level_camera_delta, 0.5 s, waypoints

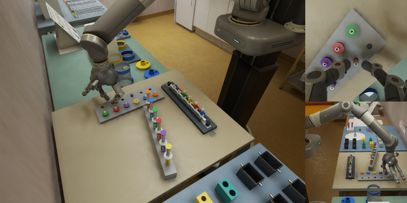R -211 549 584, 0 100 0, -92 0 40, 24, tips 0 -24 176, 30 125 157, 0 22 178, -30 122 159. Base. Camera 599, -3 70 71, 100 4 0

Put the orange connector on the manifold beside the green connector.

R500514500500500500500t500500500i500500500m500500500r500503497 B500500500
